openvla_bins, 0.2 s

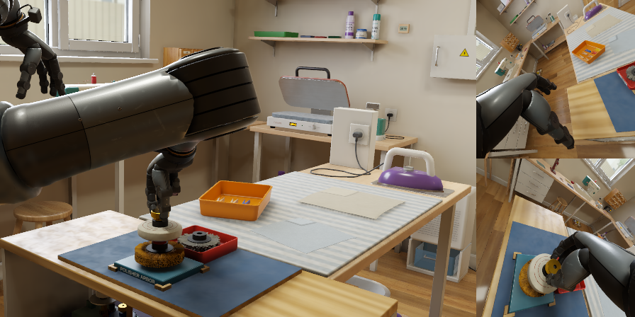R -156 103 1062, -4 98 18, -39 -18 90, 28, tips 16 23 123, 25 68 124, 6 67 124, -13 41 58. L -424 -144 1139, -4 98 19, -30 17 -94, 96, tips 17 13 122, 29 -106 123, 6 -107 125, -18 -107 121. Camera 1291, 4 -98 -19

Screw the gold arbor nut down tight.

128 128 129 126 184 139 36 128 128 128 128 128 128 128 128 128 128 128 128 128 128 128 128 128 128 255 128 128 128 128 128 128 128 128 128 128 128 128
